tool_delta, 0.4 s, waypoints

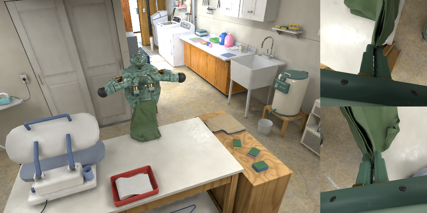R -272 909 1610, 9 91 -41, 20 -42 -88, 5. L -137 911 1656, 11 91 -41, -21 42 88, 4. Base. Camera 1162, -4 51 86, 100 8 0

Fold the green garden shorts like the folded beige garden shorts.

R500500499500500500495 L500500500500500500496 B541500499
